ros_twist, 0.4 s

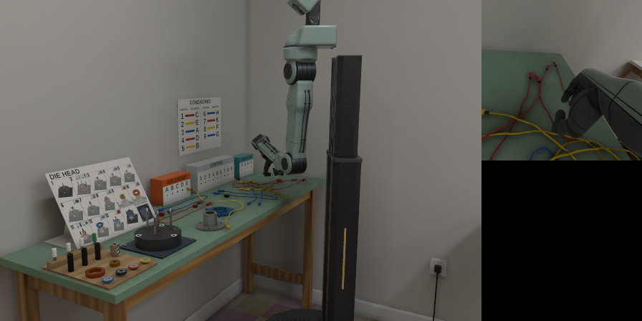R 189 -463 70, 15 -30 -94, -90 -44 0, 11, tips 22 34 129, 24 75 131, 8 52 90, -13 49 80. Base. Camera 193 1939 586, 7 -98 -18, -100 -7 0

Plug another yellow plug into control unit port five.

twist: {linear: {x: 0.026, y: -0.113, z: -0.052}, angular: {x: -0.02, y: -0.01, z: -0.27}}
gripper: {position: 0.007}
thumb: {thumb_x: -0.002, thumb_y: -0.002, thumb_z: 0.000}
index: {index_x: 0.000, index_y: -0.008, index_z: 0.000}
middle: {middle_x: -0.002, middle_y: -0.001, middle_z: 0.002}
ring: {ring_x: 0.000, ring_y: -0.002, ring_z: -0.001}
cmd_vel: {linear: {x: 0.000, y: 0.000}, angular: {z: 0.000}}
